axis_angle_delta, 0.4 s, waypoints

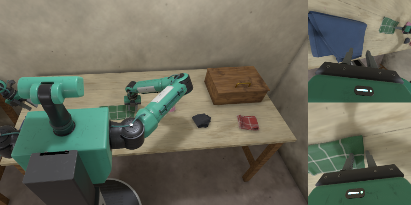R 545 -255 21, 0 3 -100, -1 -100 -3, 38. L 424 318 234, 5 -49 -87, -2 -87 49, 41. Base. Camera -442 -264 1169, 67 -10 -74, -11 -99 3

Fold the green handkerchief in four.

right position: 0.1 0.0 -0.9; rotation: 0.16 -0.92 -0.37 0.1
left position: -1.1 3.1 0.7; rotation: -0.91 0.41 0.08 0.7
base: 0.0 0.0 0.0
